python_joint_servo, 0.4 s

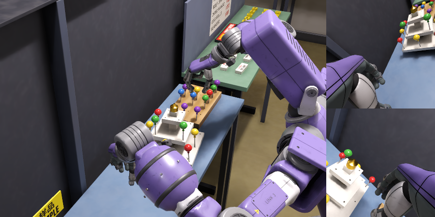R joints 150 52 -86 124 83 -83 60, 480 -119 233, 3 -2 -100, 97 24 2, 28, tips 15 25 125, 24 68 126, 6 68 125, -10 40 66. L joints 142 81 -83 98 109 -79 -20, 489 360 216, 0 0 -100, -77 64 0, 42, tips 15 -18 124, 24 -75 126, 6 -75 126, -10 -41 66. Torso joints 300. Camera 50 1063 980, 36 -75 -55, -90 -44 2
right.servo_j([2.621, 0.903, -1.505, 2.168, 1.449, -1.441, 1.051])
right.gripper.move(0.028)
right.move_thumb(0.015, 0.025, 0.125)
right.move_index(0.024, 0.068, 0.126)
right.move_middle(0.006, 0.068, 0.125)
right.move_ring(-0.010, 0.040, 0.066)
left.servo_j([2.478, 1.411, -1.451, 1.712, 1.910, -1.372, -0.345])
left.gripper.move(0.042)
left.move_thumb(0.015, -0.018, 0.124)
left.move_index(0.024, -0.075, 0.126)
left.move_middle(0.006, -0.075, 0.126)
left.move_ring(-0.010, -0.041, 0.066)
torso.move(0.300)

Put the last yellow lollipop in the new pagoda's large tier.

right.servo_j([2.585, 0.987, -1.579, 2.188, 1.311, -1.522, 1.253])
left.move_index(0.024, -0.076, 0.126)
left.move_ring(-0.010, -0.041, 0.065)
